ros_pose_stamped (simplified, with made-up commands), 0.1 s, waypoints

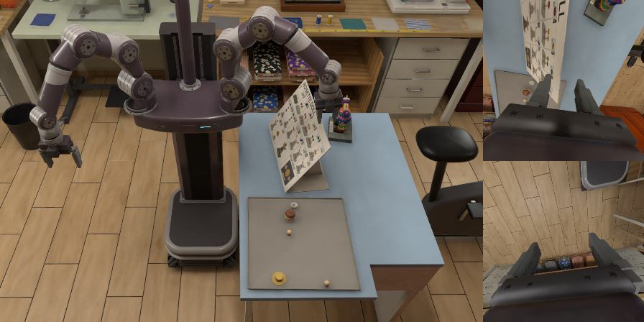R 322 -432 248, 0 0 -100, 0 100 0, 94. L 162 534 326, -5 13 -99, -4 99 13, 47. Base. Camera 1305 183 1374, -66 2 -75, 1 100 1
right_pose: {position: {x: 0.3222, y: -0.4323, z: 0.2480}, orientation: {x: 0.000, y: -1.000, z: 0.000, w: 0.001}}
right_gripper: {position: 0.0940}
left_pose: {position: {x: 0.1616, y: 0.5344, z: 0.3257}, orientation: {x: 0.022, y: -0.997, z: -0.064, w: 0.026}}
left_gripper: {position: 0.0466}
base: {forward: 0.0000, left: 0.0000, turn_left: 0.000}

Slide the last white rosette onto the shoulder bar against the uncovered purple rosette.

right_pose: {position: {x: 0.3220, y: -0.4320, z: 0.2482}, orientation: {x: 0.000, y: -1.000, z: 0.000, w: 0.001}}
left_pose: {position: {x: 0.2302, y: 0.4888, z: 0.3153}, orientation: {x: 0.067, y: -0.996, z: -0.031, w: 0.041}}
left_gripper: {position: 0.0496}
base: {forward: 0.0006, left: 0.0000, turn_left: 0.000}
